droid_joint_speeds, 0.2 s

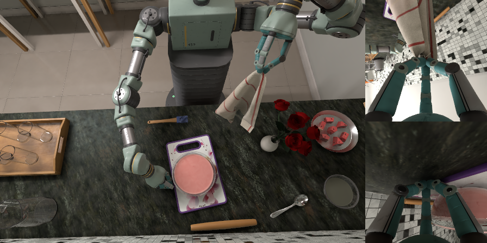R joints 76 23 -70 42 -107 75 54, 733 -164 927, 31 48 -82, -48 82 30, 0, tips 0 -6 147, 5 4 148, -7 4 146. L joints 125 45 -62 114 -121 118 113, 435 154 1384, 68 -31 -67, 30 95 -13, 0, tips 0 8 147, 8 -4 147, -7 -5 147. Torso joints 384. Base. Camera 793 -67 1899, -36 -3 -93, 2 100 -4

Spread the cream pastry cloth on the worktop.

[-0.04, 0.04, -0.03, 0.35, -0.11, -0.08, 0.37, 0.77, 0.000, 0.069, -0.054, -0.082, -0.048, -0.087, 0.080, -0.046, -0.079, 0.00, 0.01, 0.00, 0.00, 0.00, 0.00, 0.00, 0.75, 0.000, 0.000, 0.000, 0.000, 0.000, 0.000, 0.000, 0.000, 0.000, 0.000, 0.000, 0.000, 0.00]
